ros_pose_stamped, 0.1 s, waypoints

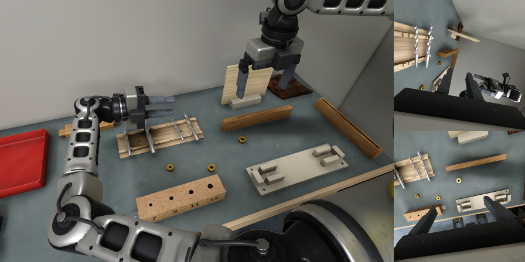R 403 10 237, 0 0 -100, 0 -100 0, 110. L 514 220 141, -1 -98 -18, 6 -18 98, 31. Base. Camera 31 323 577, 63 -24 -74, -34 -94 3
right_pose: {position: {x: 0.4034, y: 0.0097, z: 0.2369}, orientation: {x: 1.000, y: 0.000, z: 0.001, w: 0.000}}
right_gripper: {position: 0.1100}
left_pose: {position: {x: 0.5143, y: 0.2195, z: 0.1410}, orientation: {x: 0.768, y: 0.018, z: -0.023, w: 0.640}}
left_gripper: {position: 0.0313}
base: {forward: 0.0000, left: 0.0000, turn_left: 0.000}

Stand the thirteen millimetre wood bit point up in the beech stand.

right_pose: {position: {x: 0.4034, y: 0.0096, z: 0.2368}, orientation: {x: 1.000, y: 0.000, z: 0.000, w: 0.000}}
left_pose: {position: {x: 0.5208, y: 0.2305, z: 0.1070}, orientation: {x: 0.889, y: -0.045, z: -0.087, w: 0.448}}
left_gripper: {position: 0.0319}
base: {forward: 0.0003, left: 0.0000, turn_left: 0.000}
